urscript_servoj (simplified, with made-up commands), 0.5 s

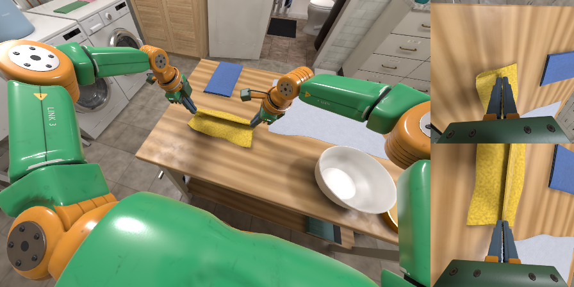R joints 108 7 -122 68 -66 52 -41, 482 0 54, 25 22 -94, 96 4 27, 2. L joints -62 135 44 79 122 -51 -72, 476 230 53, 27 -21 -94, 96 5 26, 3. Torso joints 770. Camera 120 23 464, 49 17 -85, 32 -95 0
right: servoj([1.8858, 0.1243, -2.1230, 1.1905, -1.1457, 0.9074, -0.7087])
right: rq_move(247)
left: servoj([-1.0878, 2.3478, 0.7601, 1.3752, 2.1371, -0.8887, -1.2527])
left: rq_move(247)
set_torso([0.770])

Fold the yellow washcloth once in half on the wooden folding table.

right: servoj([1.8875, 0.1241, -2.1242, 1.1927, -1.1475, 0.9066, -0.7067])
right: rq_move(255)
left: servoj([-1.0814, 2.3453, 0.7555, 1.3888, 2.1306, -0.8845, -1.2429])
left: rq_move(255)
